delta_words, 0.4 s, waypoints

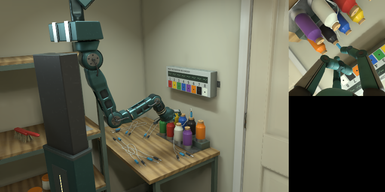R 182 532 1487, 63 40 66, 6 -88 47, 30, tips 0 29 107, 17 10 152, -18 10 152. Base. Camera 755, -1 25 97, 100 5 0

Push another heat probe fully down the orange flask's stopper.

R right 1 down 25 near 19 tipnear 28 ccw 14 tipleft 2 close 1t500500499i500500500m500500500 B500500500
